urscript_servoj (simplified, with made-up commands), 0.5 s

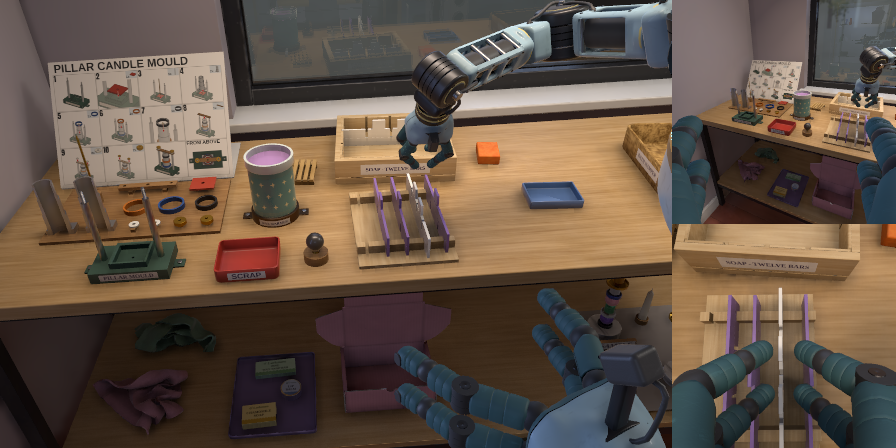R joints 69 52 -79 112 -129 107 34, 471 -296 163, 18 -47 -86, -94 -35 0, 14, tips 19 -15 131, 19 15 131, -19 15 131, -19 -15 131. L joints -28 19 67 129 124 -86 36, 314 357 349, 70 -71 -7, -72 -70 -3, 112, tips 19 66 131, 19 -66 131, -19 -66 131, -19 66 131. Torso joints 740. Base. Camera 319 673 677, 27 -78 -57, -95 -30 -5
right: servoj([1.2041, 0.9152, -1.3828, 1.9501, -2.2453, 1.8671, 0.5998])
right: rq_move(223)
right: set_thumb([0.019, -0.015, 0.131])
right: set_index([0.019, 0.015, 0.131])
right: set_middle([-0.019, 0.015, 0.131])
right: set_ring([-0.019, -0.015, 0.131])
left: servoj([-0.4851, 0.3293, 1.1732, 2.2584, 2.1603, -1.4954, 0.6229])
left: rq_move(0)
left: set_thumb([0.019, 0.066, 0.131])
left: set_index([0.019, -0.066, 0.131])
left: set_middle([-0.019, -0.066, 0.131])
left: set_ring([-0.019, 0.066, 0.131])
set_torso([0.740])
set_base([0.000, 0.000, 0.0000])

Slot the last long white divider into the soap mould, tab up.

right: servoj([1.1666, 0.8970, -1.4115, 1.9096, -2.2872, 1.8155, 0.6083])
right: rq_move(222)
left: servoj([-0.4843, 0.3307, 1.1717, 2.2573, 2.1594, -1.4947, 0.6231])
